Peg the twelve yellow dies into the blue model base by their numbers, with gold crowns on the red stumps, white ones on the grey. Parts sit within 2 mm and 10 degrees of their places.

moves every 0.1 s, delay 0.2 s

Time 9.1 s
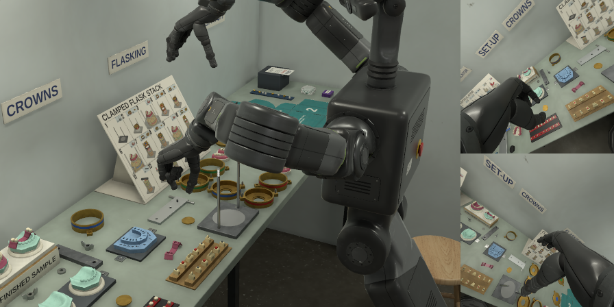C525 R477607609500600501411500545096t515488623i521606624m504606625r487607622l472604602e547581658 L474666556501600499589499455011t515473624i515435625m506456574r491460566l479461559e512595469

L509529522
hold
hold
L501498499
L501499500500501500500
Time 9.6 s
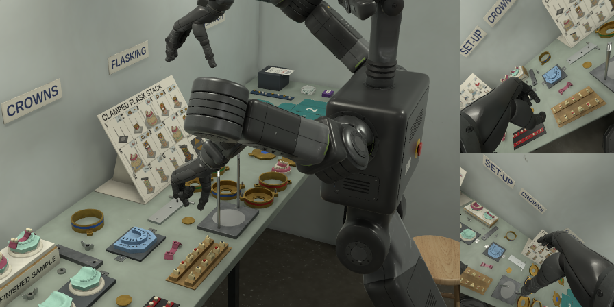C525 R476608609500600500411500545096t515488623i521606624m504606625r487607622l472604602e546581658 L478682566501600500589499455011t515472624i515435625m506456575r490460566l479461559e495592488

hold
hold
hold
hold
L502498500
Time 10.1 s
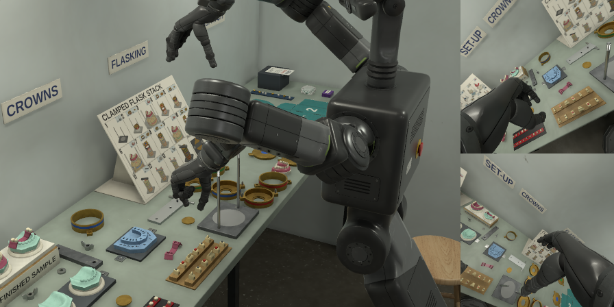C525 R477608609500600500411500545096t515488623i521606624m504606625r487607622l472604602e547581658 L478682566501600500589499454011t515472624i515434625m506456575r490460566l479461559e495592487

hold
L502498501
hold
hold
hold
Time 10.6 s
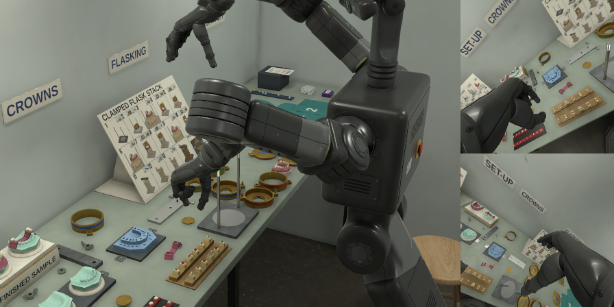C525 R477608609500600500411500545096t515488623i521606624m504606625r487607622l472604602e547581658 L479681566501600500589499454011t515472624i515434625m506456575r490460566l479461559e495592487

L501499500
L499498498500499501500
L496497494500497501500
L493496490500495502500
L489495485500493502500
L486494480500492503500
L484494475500490503500e515508477
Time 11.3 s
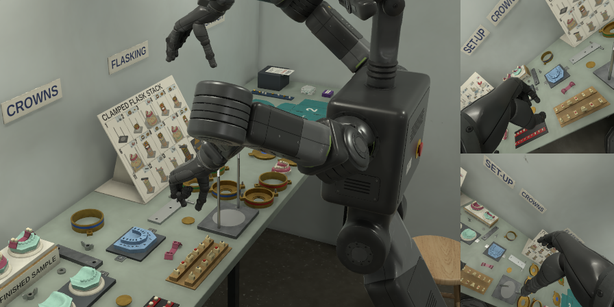C525 R477608609500600500411500545096t515488623i521606624m504606625r487607622l472604602e547581658 L477681564500600500590500457011t515472624i515434625m506456575r490460566l479461559e497593485

L484495471501489504500e517510475
L484496468501487503500e519513473
L486498468502487502500e520519471
L488501468502487501500e520525471
L491504470503487501500
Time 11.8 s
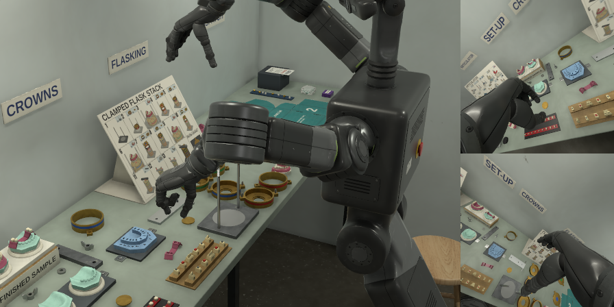C525 R477607609500600500411500545096t515488623i521606624m504606625r487607622l472604602e547581658 L468679552495600501596505473011t515472624i515434625m506456575r490460566l479461559e504597474

L494508474503487500500
L497513479504488498500e514539477
L500516486505490497500e511545482
L503519495505493496500e507550486
L505521504505496495500e501550494
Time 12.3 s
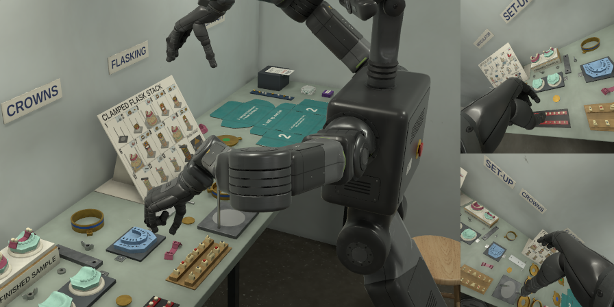C525 R477608609500600500411500545096t515488623i521606624m504606625r487607622l472604602e547581658 L464682537494600506600506495011t515472624i515434625m506456575r490460566l479461559e512612461

L507522514505498495500e496551500
L508521524505501495500e490549507
L510521531504503495500e485546513
L511516538503506496500e480540519
L513514542501509496500e476536524
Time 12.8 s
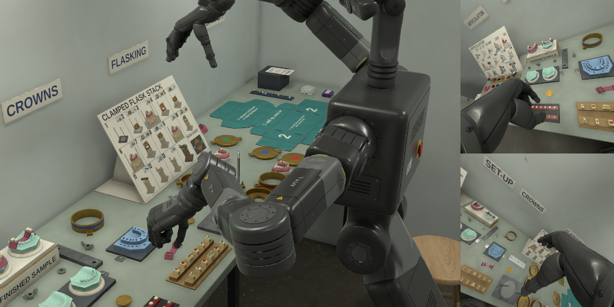C525 R477608609500600501411500545096t515488623i521606624m504606625r487607622l472604602e547581658 L466693541502599515600498502011t515472624i515434625m506456575r490460566l479461559e512637458

L513509543500511498500e475529527
L513506544499512499500e473523530
L514502543499512500500e473516532
L514500541497513502500e472511534
L514499538496513503500e473505534
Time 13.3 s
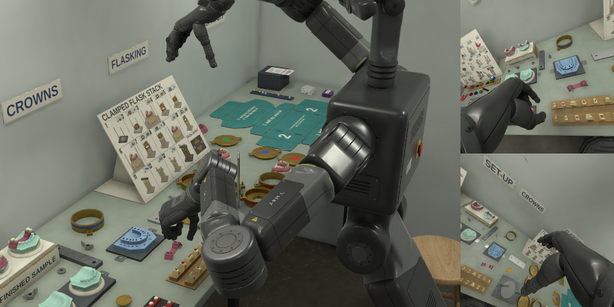C525 R477608609500600501411500545096t515488623i521606624m504606625r487607622l472604602e547581658 L472699560510598516599492487011t515472624i515434625m506456575r490460566l479461559e501654471

L513497535496512504500e475502533
L512495530496511504500e479498530
L511496525495511505500e481495527
L509495521495510505500e484494524
L507496517496508505500e487495520
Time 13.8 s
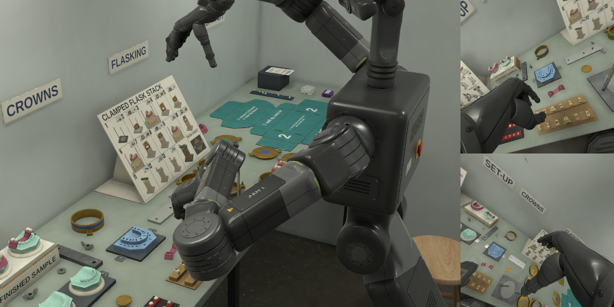C525 R477608609500600500411500545096t515488623i521606624m504606625r487607622l472604602e547581658 L478699578507599508594496467011t515472624i515434625m506456575r490460566l479461559e488657487

L506496513497506504500e491496517
L505497508498504503500e494496511
L504497505498502502500e495496507
L502498503499501501500
hold
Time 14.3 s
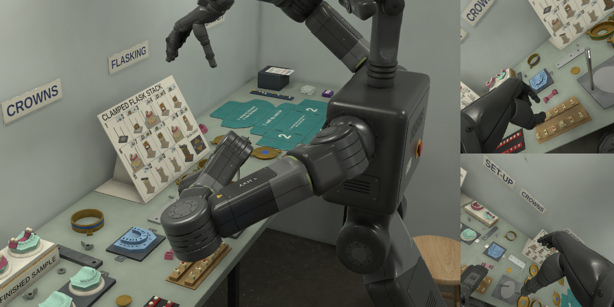C525 R477608609500600500411500545096t515488623i521606624m504606625r487607622l472604602e546581658 L481698585501600501590500455011t515472624i515434625m506456575r490460566l479461559e482655497

hold
hold
L504503501
L507509502
L512519503
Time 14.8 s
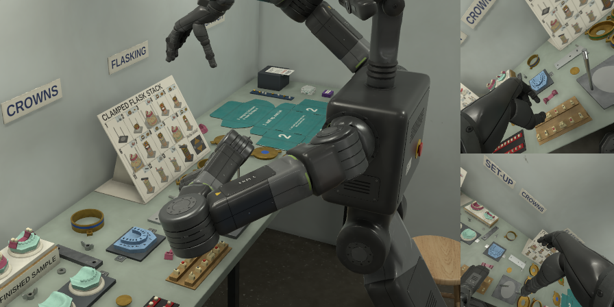C525 R477608609500600500411500545096t515488623i521606624m504606625r487607622l472604602e546581658 L481697586500600500589500455011t515472624i515434625m506456575r490460566l479461559e481654498

L516528504
L519535505
L520538505
L517534504
L512526503e505513504
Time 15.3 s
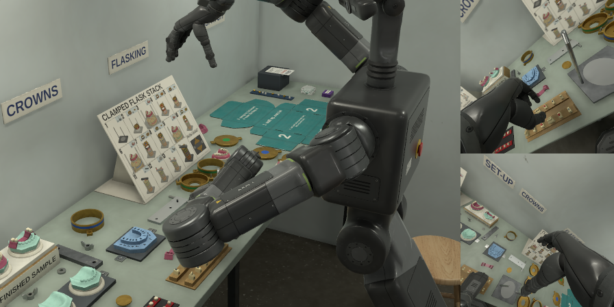C525 R477608609500600500411500545096t515488623i521606624m504606625r487607622l472604602e547581658 L487710587500600500589500455011t515472624i515434625m506456575r490460566l479461559e483661501

L506516502
L503508501
hold
hold
hold
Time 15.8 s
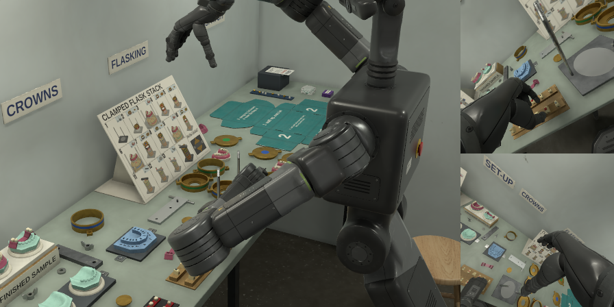C525 R477608609500600500411500545096t515488623i521606624m504606625r487607622l472604602e546581658 L491720588500600500589500455011t515472624i515434625m506456575r490460566l479461559e485668503

hold
L501499501
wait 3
L501504500
L501509500500501500500
L501516500
L501518501
L501515501
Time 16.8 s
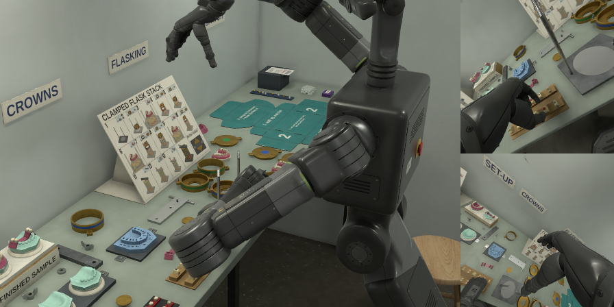C525 R477608609500600500411500545096t515488623i521606624m504606625r487607622l472604602e546581658 L491722588500600500589500454011t515472624i515434625m506456575r490460566l479461559e486668503

L501508501
hold
L502500500
L502499500
hold
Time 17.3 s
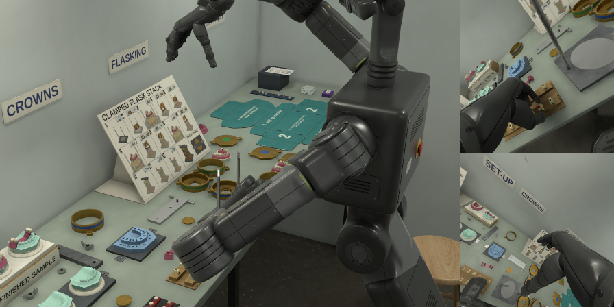C525 R477608609500600500411500545096t515488623i521606624m504606625r487607622l472604602e546581658 L491728588500600500589500454011t515472624i515434625m506456575r490460566l479461559e487671502

hold
Lt500495500i500504500
hold
Li500504500
Lt499496500i500504500
Lt499496500i500504500
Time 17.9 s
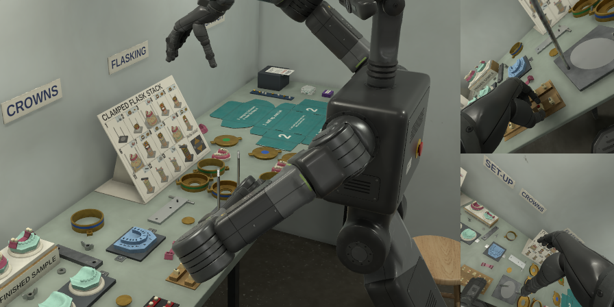C525 R477608609500600500411500545096t515488623i521606624m504606625r487607622l472604602e546581658 L491728588500600500589500454006t515468624i516438625m506456575r490460566l479461559e487671502

Lt500501500i501505500
Lt501497499i501503499m500500499
Lt501492498i501507498m500500498r500500498l500499499
Lt501487496i501509496m500500497r500500497l500500497
Li501510496m500500497l501500497
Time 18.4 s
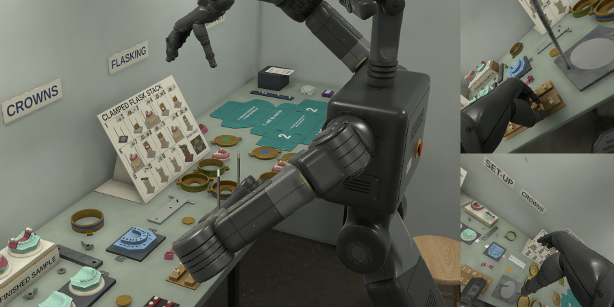C525 R477608609500600500411500545096t515488623i521606624m504606625r487607622l472604602e546581658 L491728588500600500589500454004t515468625i516441626m506456574r490460566l479461559e487671502

Lt501487496i502511496m500500497r500500497l501499497
Lt501488497m500500497r500500497
Lm500500497l500500498
Lm500500497r500500497l500500498
L501497501
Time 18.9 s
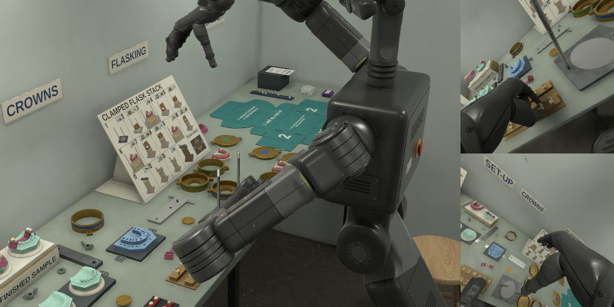C525 R477608609500600500411500545096t515488623i521606624m504606625r487607622l472604602e546581658 L491728588500600500589500454002t515466624i516441625m506456570r490460561l479460555e487671502

L501494501m500500497r500499497l500499498
L500486501
L497476501501502500500e493486498
L486470503500509500500m500500497r500499498l500499498
L470470505500521500500
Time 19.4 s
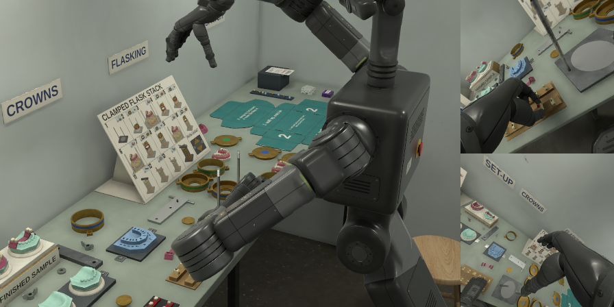C525 R477608609500600500411500545096t515488623i521606624m504606625r487607622l472604602e546581658 L491725588500600500589500454002t515466625i516441625m507456566r490459558l478459553e487670502

L457476507499532500500
L453485507500538500500m500499499r500498499e496460478
L454493507500540499500e494462488
L458496507501536500500e493469498
L462496507501532500500
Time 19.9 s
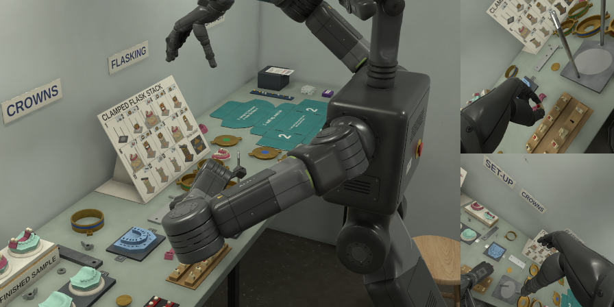C525 R477608609500600501411500545096t515488623i521606624m504606625r487607622l472604602e546581658 L474715591500600499560499420002t515466625i516441625m507455563r490458556l478459551e483655495

L467497506501529500500
L467496506501528500500
L467497505501528501500
L468496506500529501500e494515524
L469497506500530500500e494524532
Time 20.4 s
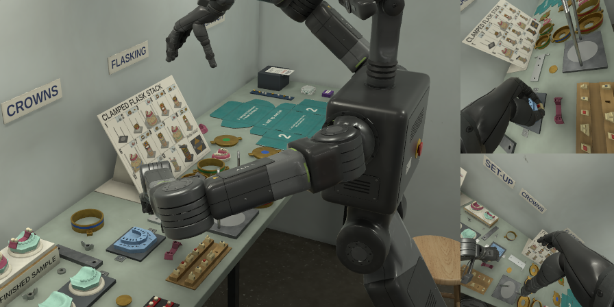C525 R477608609500600500411500545096t515488623i521606624m504606625r487607622l472604602e547581658 L456714594501600500513500401002t515466625i516441625m507455563r490457556l478459551e479644498

L469498506500528500500
L466499506500525500500
L465499506500522501500t502488496i501511497
L469503506500518501500
L476511504500512501500
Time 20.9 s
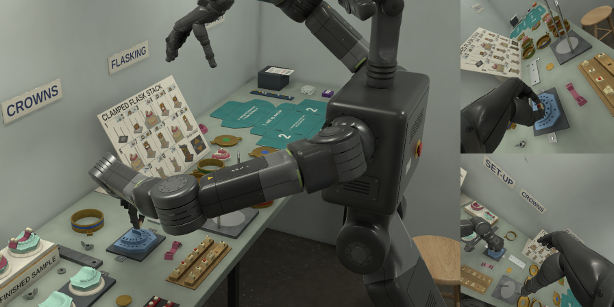C525 R477608609500600501411500545096t515488623i521606624m504606625r487607622l472604602e547581658 L439713597501600500467500405002t515466625i516441625m507455563r490457556l478459551e476652514

L485516502
L493514500
L498507499
L501502499500500500500
L501499500
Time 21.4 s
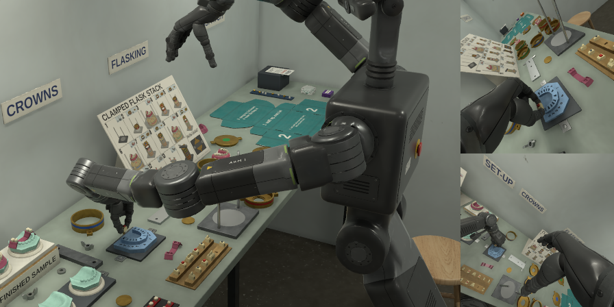C525 R477608609500600500411500545096t515488623i521606624m504606625r487607622l472604602e547581658 L429719598501600500454500411002t516465624i515440626m507455563r490457556l478459551e475654534

hold
hold
hold
hold
hold
hold
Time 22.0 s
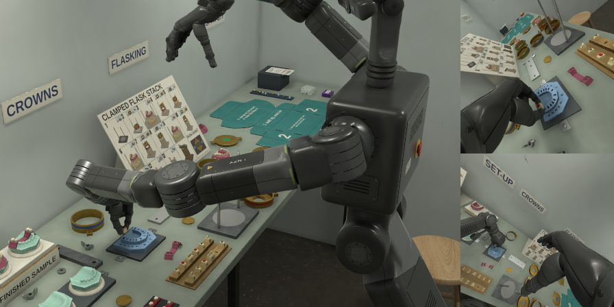C525 R477608609500600500411500545096t515488623i521606624m504606625r487607622l472604602e547581658 L429719598501600500454500411002t516465624i515440626m507455563r490457556l478459551e476654535

L500500500503502499500
L499502500505503498500
L500504500505502498500
L501504501t501490497i502513496
L502504501
L502503501
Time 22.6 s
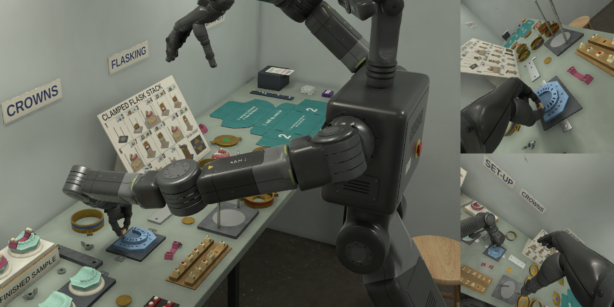C525 R477608609500600500411500545096t515488623i521606624m504606625r487607622l472604602e547581658 L429720598503600505452506412002t516465624i515440626m507455563r490457556l478459551e476656538

L502504500
L502503500
hold
hold
hold
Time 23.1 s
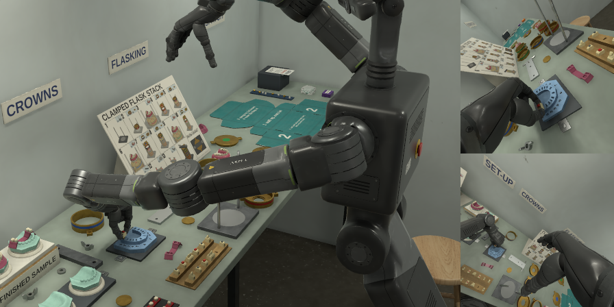C525 R477608609500600500411500545096t515488623i521606624m504606625r487607622l472604602e547581658 L429723599503600506452506412002t516465624i516440626m507455563r490457556l478459551e477657540

hold
hold
hold
L503498500
hold
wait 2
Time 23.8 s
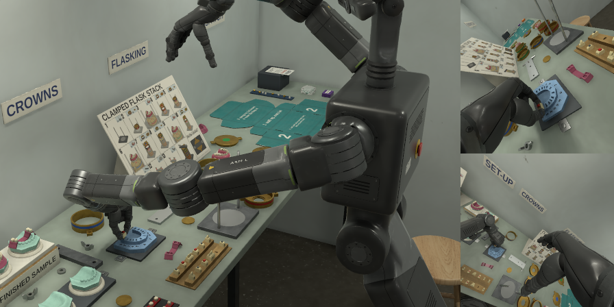C525 R477608609500600500411500545096t515488623i521606624m504606625r487607622l472604602e547581658 L429723599503600506452506413002t516465624i516440626m507455563r490457556l478459551e477657540

L502501500
L501502500
L502503500
L502502500
L502501500
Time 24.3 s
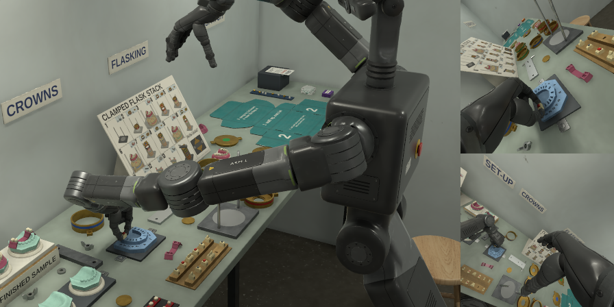C525 R477608609500600500411500545096t515488623i521606624m504606625r487607622l472604602e547581658 L429724598503600506452506412002t516465624i516440626m507455563r490457556l478459551e477657540

hold
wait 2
Lt500495498i501506498
Lt500501500i500501500
Li500499500
Lt500502500i500498500
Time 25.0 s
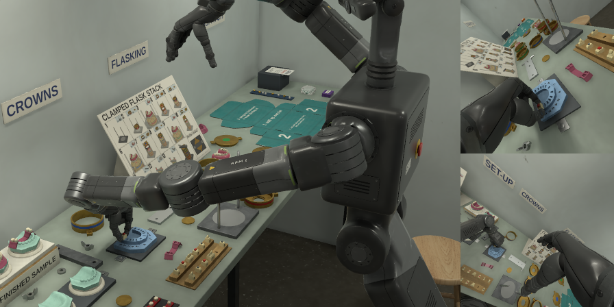C525 R477608609500600500411500545096t515488623i521606624m504606625r487607622l472604602e547581658 L429724598503600506452506412003t516466624i515440626m507455563r490457556l478459551e477657541

Lt500502500i500498500
Lt500503500i499498500
Lt500504500i499496500m500502503r500502504l500501503
Li500497499m500502505
L502498500500499500500m500501508r500502507l501502506
Ll500501504
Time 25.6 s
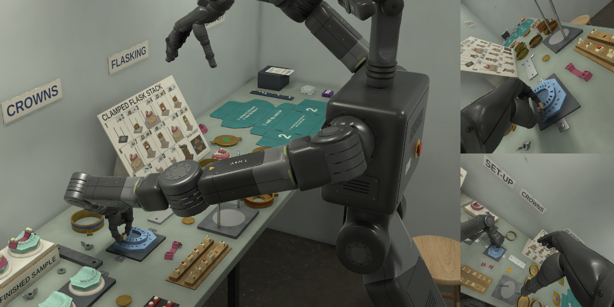C525 R477608609500600500411500545096t515488623i521606624m504606625r487607622l472604602e547581658 L429725598503600505452506412009t515470624i515435626m507456564r490458558l478459552e477658541

Lm500500504l500500502
L502498501m500500502r500500502l500500502
Lm499500502r500500502
Lm499500502
L502495500m500500502r500500502l501500502
L502490500
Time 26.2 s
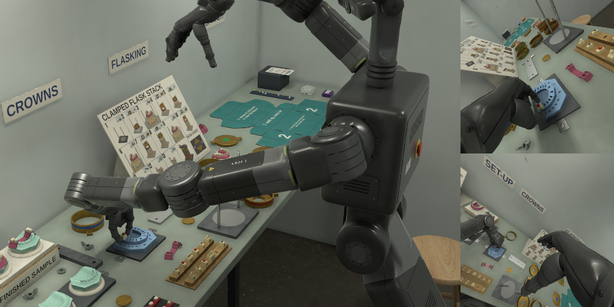C525 R477608609500600500411500545096t515488623i521606624m504606625r487607622l472604602e547581658 L429724598503600506453506412011t515471624i515434625m507457572r490459564l478461558e477658540

L503483499m500499501
L507478499500499500500
L513480497500494500500e496493461
L521487495499487500500
L526495493499482500500
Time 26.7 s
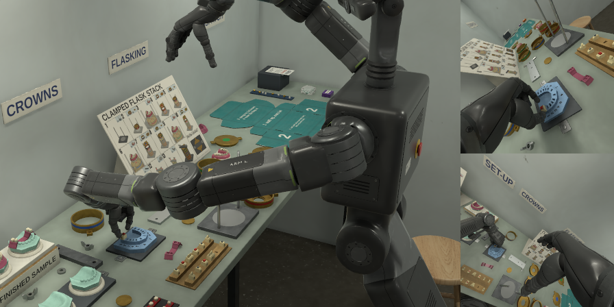C525 R477608609500600500411500545096t515488623i521606624m504606625r487607622l472604602e547581658 L430719598503600506453506412011t515471624i515434625m506457574r490459566l479461559e476656535

L528497494499479500500
L529498494499475500500
L529498495499471500500
L530500495499468500500
L529499496500469500500
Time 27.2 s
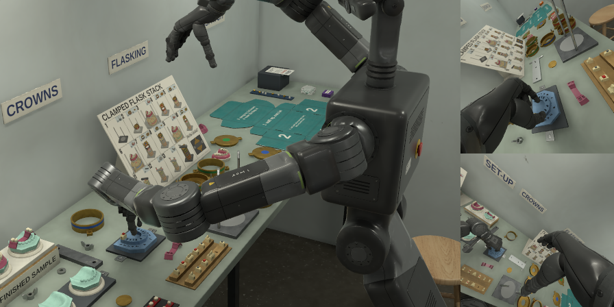C525 R477608609500600501411500545096t515488623i521606624m504606625r487607622l472604602e547581658 L440716595501600504481504402011t515471624i515434625m506456574r490459566l479461560e477654510

L528499496500470500500e508495477
L527499495499471499500e511508480
L529500495499468499500e514524485
L531500494499463499500e517536490
L534501493499459499500e516538498
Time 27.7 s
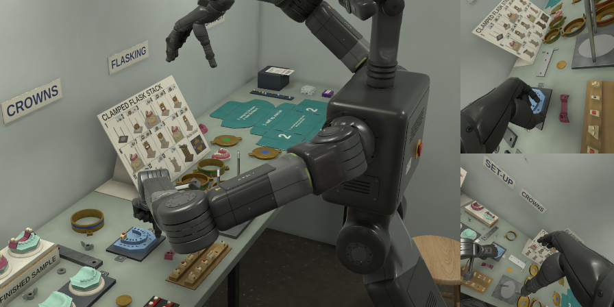C525 R477608609500600500411500545096t515488623i521606624m504606625r487607622l472604602e547581658 L454717592499600502532502405011t515471624i515434625m506456574r490459566l479461560e482651495

L538501492499457499500
L540502491499460500500
L535504492499473500500
L527506494499486500500
L515507497499495500500
